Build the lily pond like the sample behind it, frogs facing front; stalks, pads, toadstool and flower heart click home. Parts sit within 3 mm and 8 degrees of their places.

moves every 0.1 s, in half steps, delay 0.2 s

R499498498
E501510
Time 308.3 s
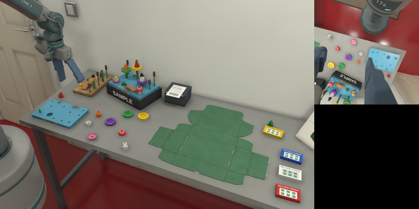C535 R395655516499600499411500546090e356532451

E504534
E507564
E509584
E509583
E507559
hold
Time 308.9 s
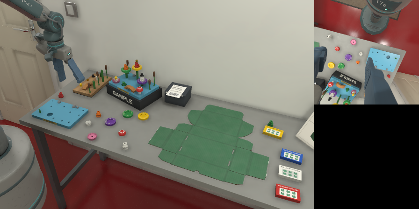C535 R395655516499600499411500546090e356532452

hold
hold
hold
hold
hold
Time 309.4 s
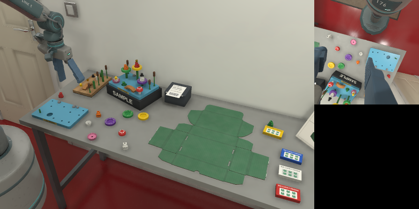C535 R395655516499600499411500546090e356532452

E501499
E516487
E544465
E574441
E591427
E585432
E559453
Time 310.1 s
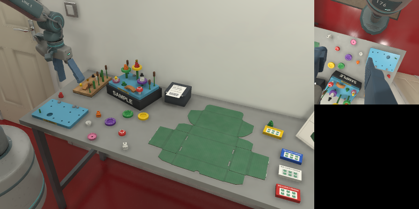C535 R395655516499600499411500546090e356532452

hold
hold
hold
hold
hold
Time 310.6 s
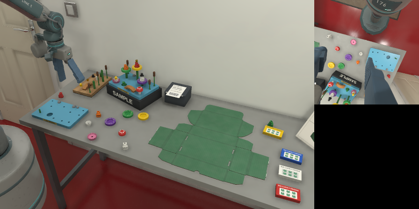C535 R395655516499600499411500546090e356532451

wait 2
B501497500
B503490500
B505482500
B507475500
B509469500
B511462500
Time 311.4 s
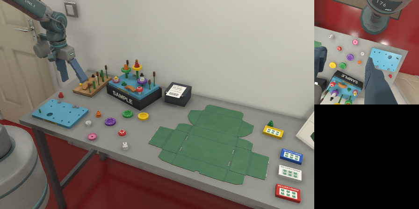C535 R399655515500600499411500546090e359532451

B513455500
B514449500
B516444500
B517440499
B519436499
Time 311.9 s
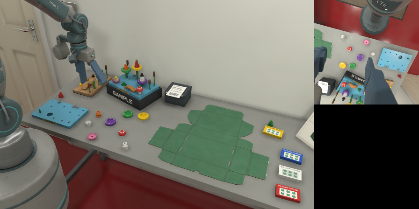C535 R421655511500600499411500546090e380532447

B519432500
B520429500
B521427500
B521427500
B521426500
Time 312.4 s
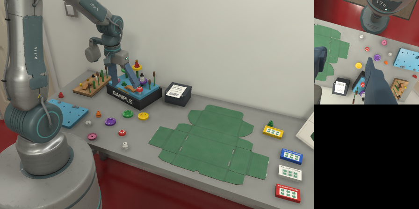C535 R456655503499600499411500546090e414532440

B521426499
B521427499
B521429500
B520432500
B519435500
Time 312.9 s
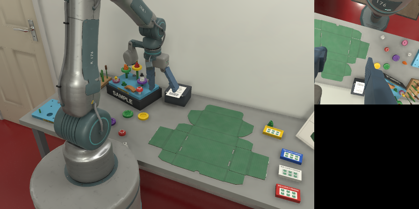C535 R495655495499600499411500546090e452532432

B517439500
B516444500
B514449500
B513454500
B511460500
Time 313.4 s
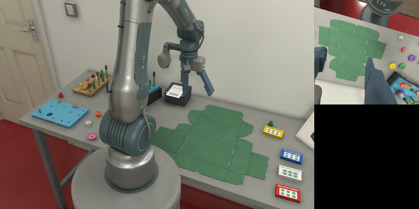C535 R527655489499600499411500546090e485532425

B509467499
B507475499
B506482500
B504489500
hold
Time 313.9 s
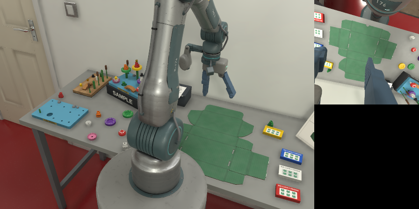C535 R545655485499600499411500546090e505532421

hold
hold
hold
hold
R499500498
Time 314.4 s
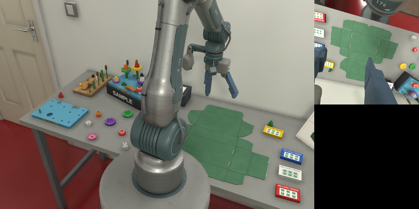C535 R546655485499600499411500546090e507532421

R499508498e501510502
R499522498e501526502
R499538498e501540502
R499550498e503546505
R498552496e504548507
R498550496e503546505
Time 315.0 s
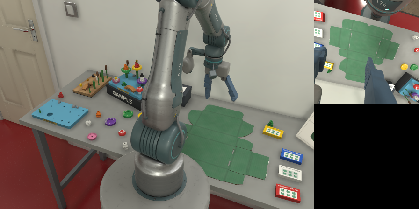C535 R547660485499600499411500546090e508536421

R499544498e502544504
R499540498e501544502
R497540499e501544502
R497540499e501544502
R499538498e501544502
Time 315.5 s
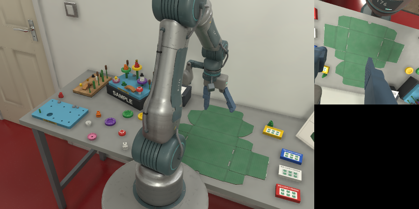C535 R547673485499600499411500546090e508548422

R499538498e501544502
R499534498e499542498
R499522498e497536495
hold
hold
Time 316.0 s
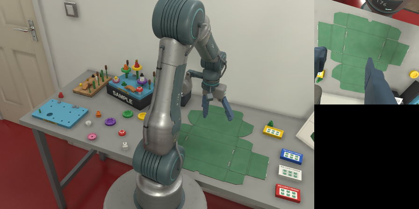C535 R546683485499600499411500546090e508559421

hold
hold
hold
R513504504500492500500
R531508511501482502460
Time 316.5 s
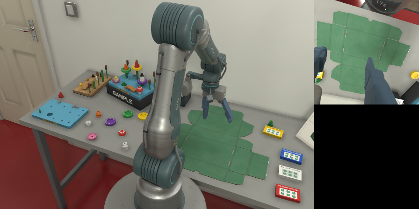C535 R547684485499600499411500546090e507561421

R551512517501472502460
R562514520501466502460
R567516523501462502500
R570518524501462502461
R569518522500462502500
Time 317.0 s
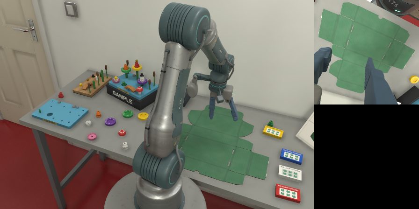C535 R556686488498600499405498530071e514563427

R569518523502460502500
R569516523502460502500
R571516524500462502500
R569516525500462502500
R570518524500460502500
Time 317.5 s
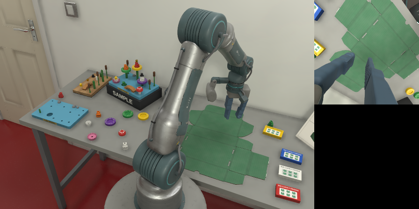C535 R574692495495600499400495496032e527570437

R569516523500460502500
R569516522499462502500
R568516523499462502500
R568518524499462502500
R570518526497462501500
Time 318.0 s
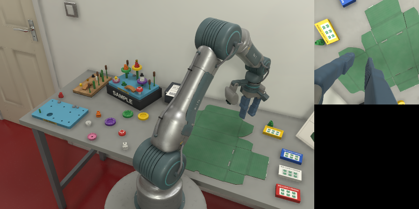C535 R592696501492600496408491462032e540581446

R569516524497460501500
R569516523499460502500
R569516522499462502500
R569516523499462501500
R567516524497462500500
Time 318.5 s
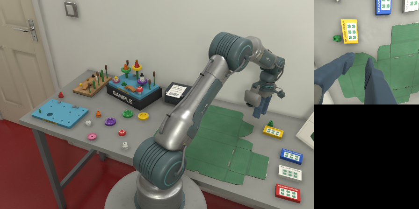C535 R610701507491599492427487433032e553595454

R566516523497462500500
R562516522497464500500
R550512516499472498500
R535508511499480498500
R516500506
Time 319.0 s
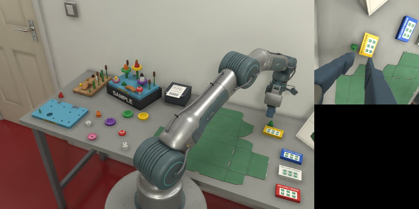C535 R628706514492599486454484413032e564616461

hold
R497496499
hold
hold
hold
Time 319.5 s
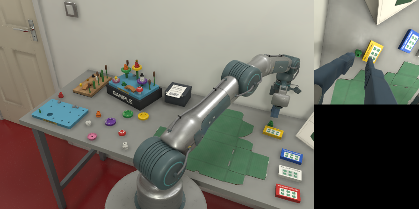C535 R633708515494599485462484409032e567623463

hold
R495494498
R495494498500498500500
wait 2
R497518503500508500500
R499540507502514499500
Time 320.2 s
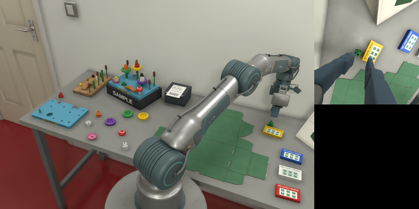C535 R633707515494599485462484409032e566622463

R498562510502516499500
R497566508500512500500
R496556504500508500500
R498538501
R498516501
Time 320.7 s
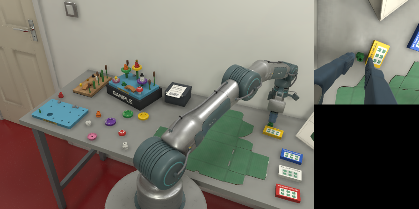C535 R633718517493599486454484413032e568629465

R499504503
hold
R497500499
hold
R496500497500500500485
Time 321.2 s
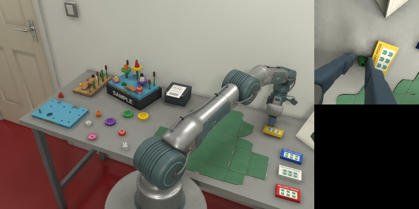C535 R633723518493599486452485413032e569634466

hold
hold
hold
hold
hold
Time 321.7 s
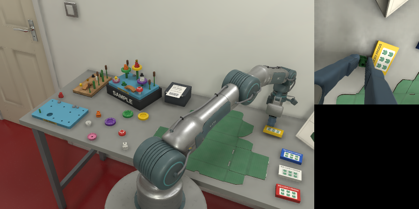C535 R633724518492599486452484413020e569634466

R496494497
R496482497
R496464497
R496450497
R496456497
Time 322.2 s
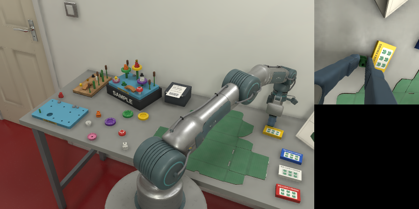C535 R633722518492599486452484413020e569633466

R496476497
hold
hold
R479496495
R461496492
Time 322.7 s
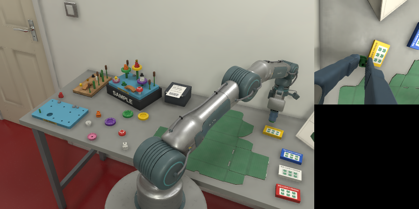C535 R633715518492599486452484413020e568630465

R438494486
R420496482
R403496481
R390496478
R385498477
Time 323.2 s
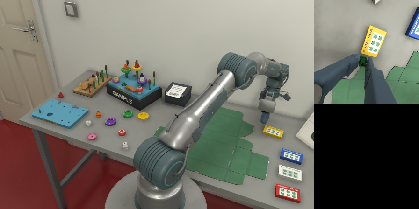C535 R620715515493599487452485413020e562616463

R385498477
R386498476
R386498476
R385498477
R385496477
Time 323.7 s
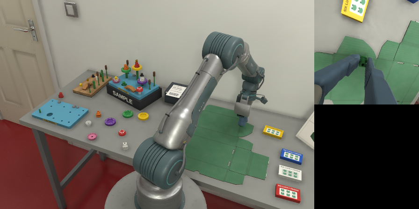C535 R589715509493599487452485413020e544593459

R386496476
R386498476
R385498477
R385498477
R386498476
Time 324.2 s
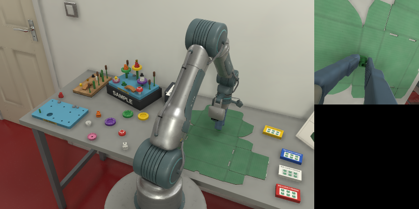C535 R563715503493599486452485413020e532583456

R386498476
R386498476
R387498477
R387498477
R386498476
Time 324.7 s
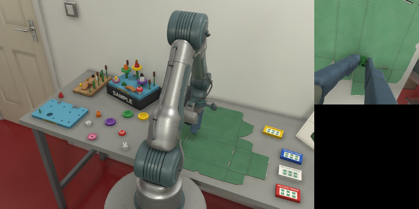C535 R531715497494599486452485413020e515575452

R386498476
R390498478
R403498480502500504500
R418498483
R440496487
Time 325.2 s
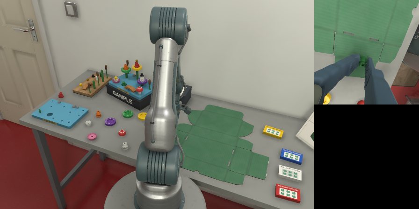C535 R504715491494599486452485413020e501571449

R458496491499500503500
R479498495
R492498498
hold
hold
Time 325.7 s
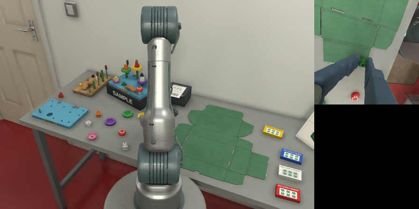C535 R494715490493599486453485413020e497570448

hold
hold
R504498498
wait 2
R501498497
hold
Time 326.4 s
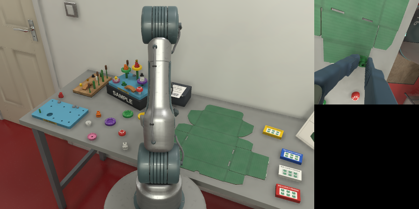C535 R494715490493599486453485413020e497570448

hold
R501498497 B500502500
B499506500
B498514500
B497522500
B497530500
B496537500
B495544500
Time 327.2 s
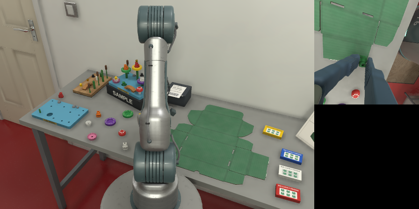C535 R489715492492599487453485413020e490570451

B494550500
B493556500
B493561500
B492566500
B492569501
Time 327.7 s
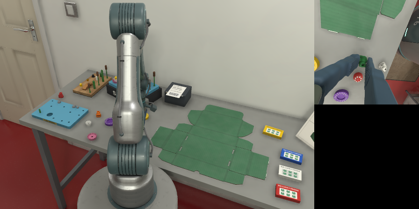C535 R468715499492599487453485413020e471570458

B491572501
B491574500
B491576500
B491577500
B491577500
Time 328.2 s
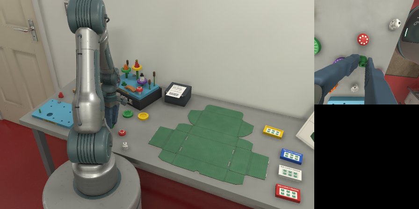C535 R431715513493599486453485413020e430570473

B491576500
B491573501
B492570501
B492567500
B493564500
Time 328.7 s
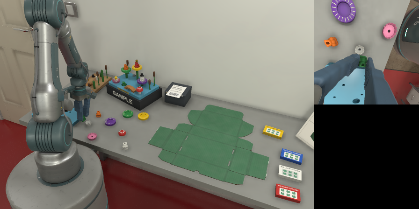C535 R398715526493599486453485413020e401570485

B493559500
B494553500
B494546500
B495540500
B496533500
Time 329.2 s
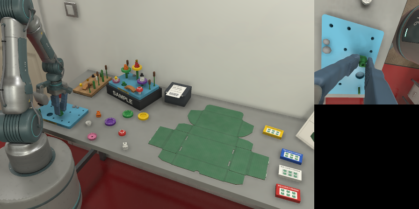C535 R368715537493599486453485413020e371570496

B497526500
B498518500
B499510500
hold
hold
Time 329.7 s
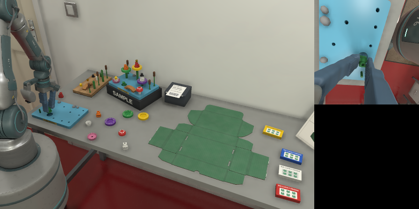C535 R354715543493599486453485413020e357570501

hold
hold
R501496497500484500500
R505492497500468500500
R505490497500460500500
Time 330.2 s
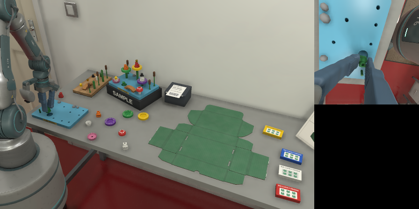C535 R353715543493599486453485413020e356570502

R506492498500460500500
R506492498500460500500
R505492497500460498500
R506490497500460498500
R506492497500460500500
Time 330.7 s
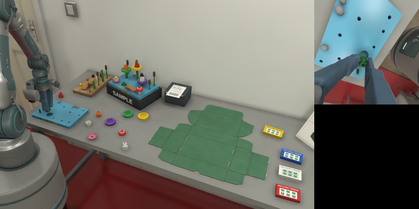C535 R354714543497599485482484403020e355570501

R506492498500460500500
R506492498500460500500
R504490498500460498500
R507492497498460498500
R505492497498460499500
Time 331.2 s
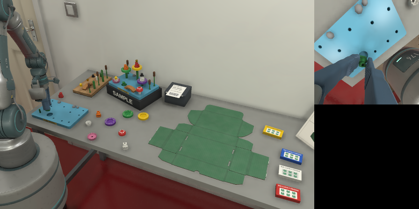C535 R355712543503599484518484403020e354569500

R505492497500460500500
R505490498500462500500
R506492496501462498500
R505492499501460498500
R504492498500460500500
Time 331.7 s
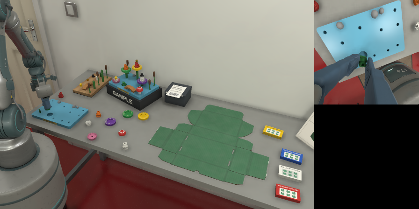C535 R357711543509599485551483415020e353568498

R504492498500460500500
R507494498499460499500
R506498497500460497500
R504506499502462499500
R503518498500474500500
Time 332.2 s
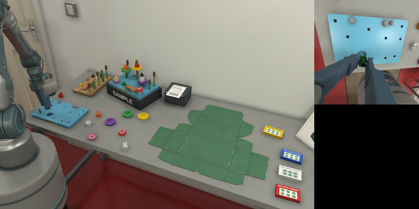C535 R358709543514598489577483439020e352567496

R503526498500486500500
R502520499
hold
hold
hold
